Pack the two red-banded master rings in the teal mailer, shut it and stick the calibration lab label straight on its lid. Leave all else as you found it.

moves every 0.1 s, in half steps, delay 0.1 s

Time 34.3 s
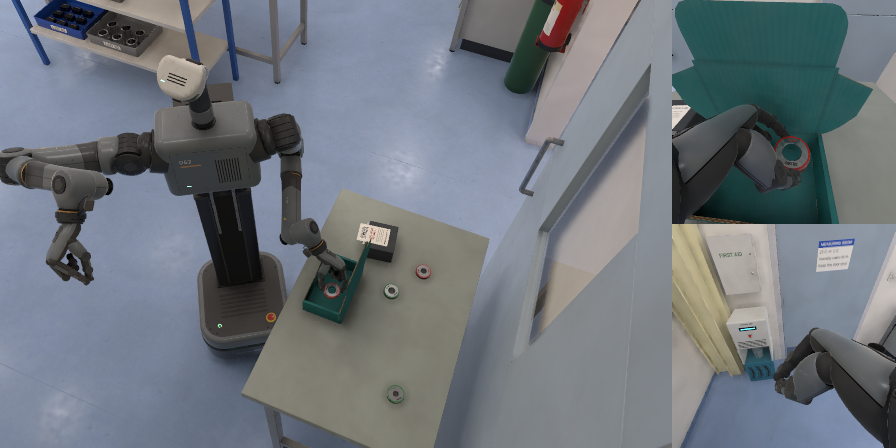C557 R367785394546577455430500428000t515537623i524548624m506544569r487541561e297792481 L517905452494581441400492499030t517485624i526422625m506455564r486457556e477859568

Ri500502500 L502510498
Ri500502500 L503526494
Ri500502500 L504544493500502500500
Ri500502500 L503558494
Ri500502500 L502560498e506508489
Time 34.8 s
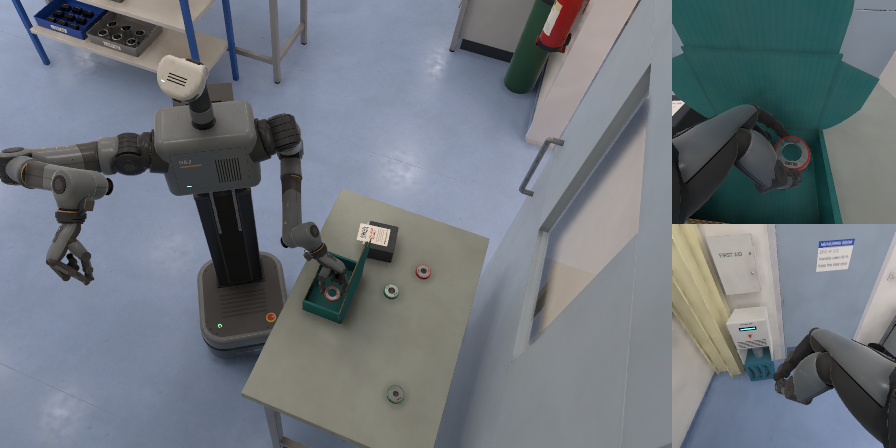C557 R367785394546577455430500428000t515537623i524548624m506544569r487541561e297792481 L517911451494581442400492500030t517485624i526422625m506455564r486457556e477860566

Ri500502500 L502556500e518506491
Ri500502500 L502544502e512504492
Ri500502500 L499532504e501504494
Ri500502500 L498520502e505502495
Ri500502500 L500512500e513500498
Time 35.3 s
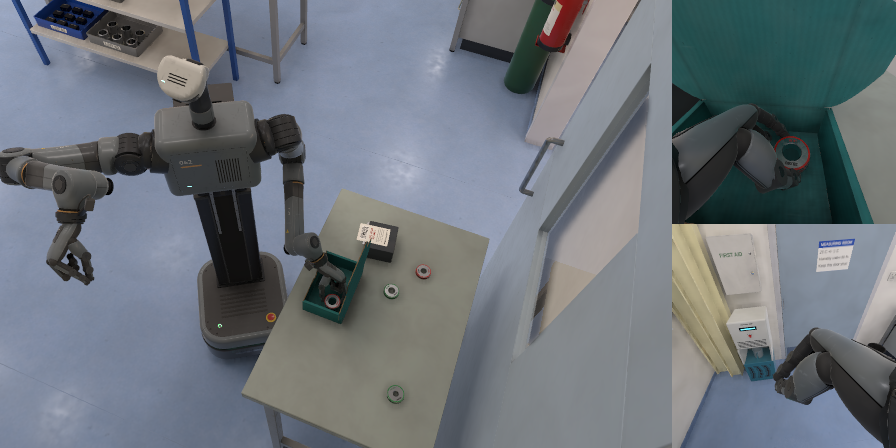C557 R367785394546577455430500428000t515537623i524548624m506544569r487541561e297792481 L518925451494581442400492500030t517485624i526422625m506455564r486457556e479862564

Ri500502500 Le513498498
Ri500502500
Ri500502500
Ri500502500
Ri500502500 L500504502t504476495i498523495
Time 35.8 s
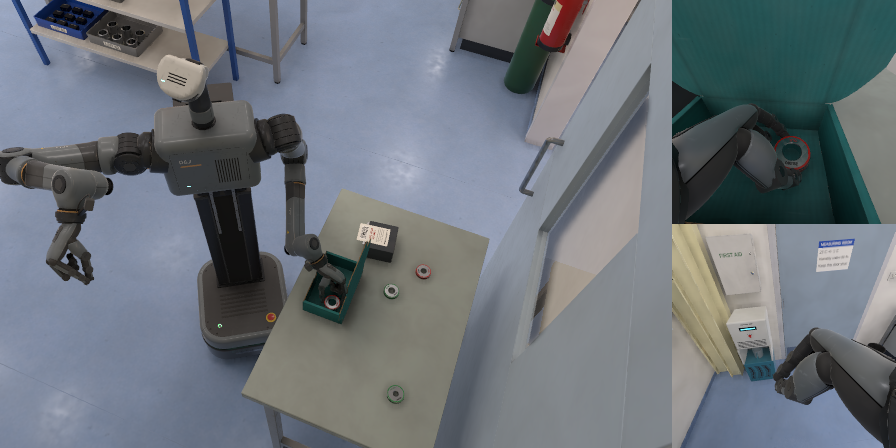C557 R367785394546577455430500428000t515537623i524548624m506544569r487541561e297792481 L517926451494581441400492500030t518485624i526421625m506455564r486457556e481862564

Ri500502500 Lt502490499i499510499
Ri500502500 Lt500501500i500499500
Ri500502500 Lt500501500
Ri500502500 Lt500501500i500498500
Ri500502500 Lt500501500i500498500
Ri500502500 Lt500504500i501495500m500500501r500500501
Ri500502500 Lt499507500i500493500m500501505r500501505
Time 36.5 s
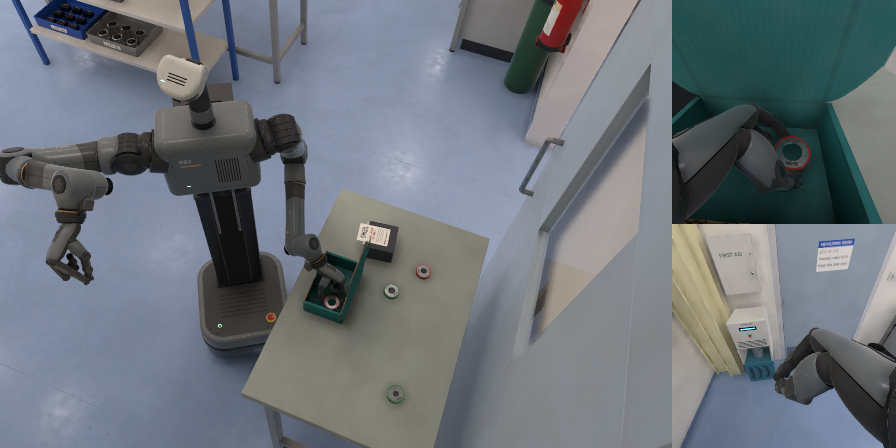C557 R367785394546577455430500428000t515537623i524548624m506544569r487541561e297792481 L517926451494581441400493500034t518488624i527419625m506455564r486457556e481862564

Ri500502500 Li501492500m500502507
Ri500502500 L502504500t499503500i501492500m500501508r500501505
Ri500502500 Lt499500500m500500506r500501505
Ri500502500 L502498500r500501505
Ri500502500 L502490500i500498500m500500503r500501505
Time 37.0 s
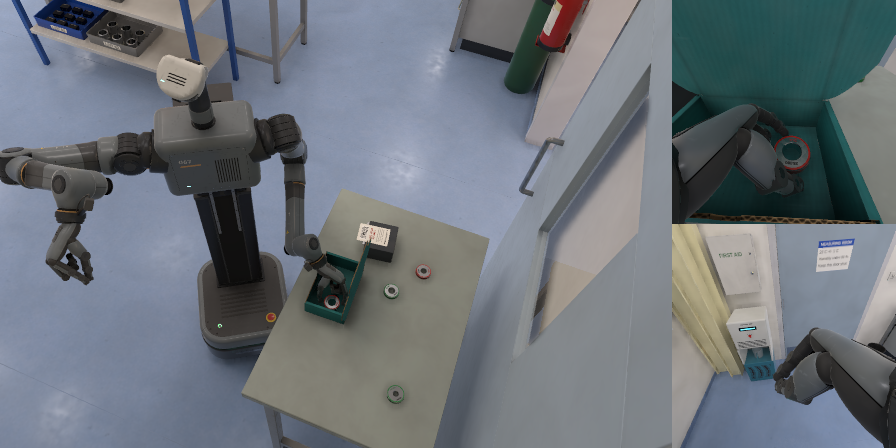C557 R367785394546577455430500428000t515537623i524548624m506544569r487541561e297792481 L517926451494581441400493500043t517494624i527412625m506457573r487459563e481862564

Ri500502500 L502470500t500495500i499507500m500500501r500501502
Ri500502500 L500452500t501486499i499518499m500500498r500500499
Ri500502500 L499434504t501500500i500503500m500499500r500500501e509488518
Ri500502500 L500424510t500504500m500500501r500500501e512484523
Ri500502500 L502434531504500499500e508476534
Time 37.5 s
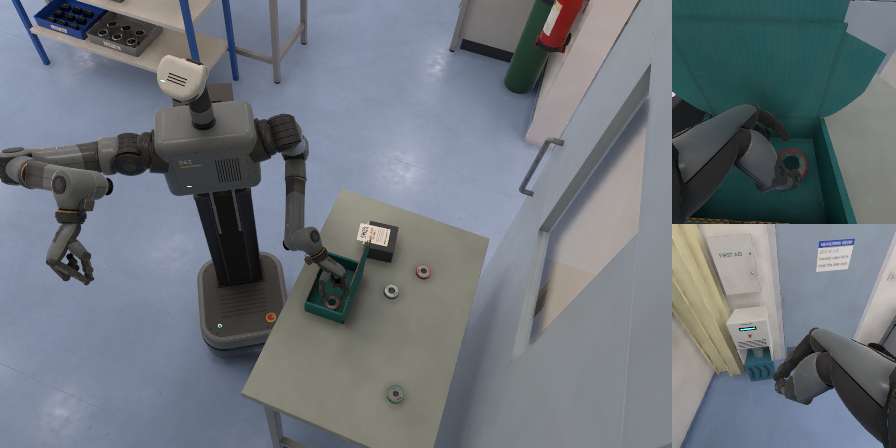C557 R367785394546577455430500428000t515537623i524548624m506544569r487541561e297792481 L518914452494581442400492500032t517487624i527420625m506456574r487460566e482860566

Ri500502500 L508452554508500500500
Ri500502500 L513470578508502500500t500501500
Ri500502500 L516486597511502498500e494432572
Ri500502500 L521490602513500498500e494424570
Ri500502500 L527488601513500498500e494418562
